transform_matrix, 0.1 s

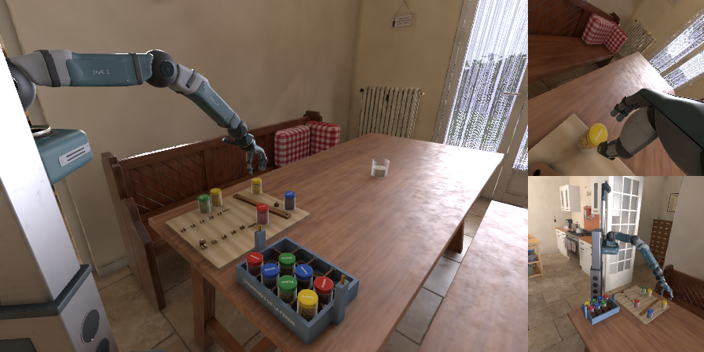R 584 -516 868, 0 0 -100, 70 -71 0, 51, tips 15 14 125, 24 80 126, 7 80 125. Base. Camera -525 -482 1303, 92 -6 -39, -7 -100 -2
matrix: 0.715 0.700 -0.002 0.584 0.700 -0.715 -0.001 -0.516 -0.002 -0.001 -1.000 0.868; gripper: 0.051; thumb: 0.015 0.014 0.125; index: 0.024 0.080 0.126; middle: 0.007 0.080 0.125
base: 0.000 0.000 0.000

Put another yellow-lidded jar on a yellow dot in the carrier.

matrix: 0.714 0.700 0.002 0.584 0.700 -0.714 -0.002 -0.515 0.000 0.002 -1.000 0.864; index: 0.024 0.079 0.126
base: 0.000 0.000 0.001
